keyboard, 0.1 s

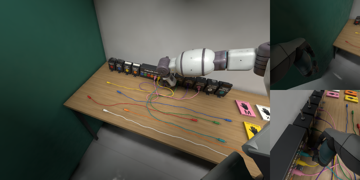R 248 619 644, -20 87 46, 86 38 -35, 0, tips 22 44 133, 27 70 136, 9 56 78. L -566 215 113, 21 98 -5, 61 -17 -78, 6, tips 24 -39 133, 26 -78 135, 9 -54 93. Base. Head -27 47. Camera 655, 0 73 68, 100 0 0

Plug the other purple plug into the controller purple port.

R> a4 r8 s12
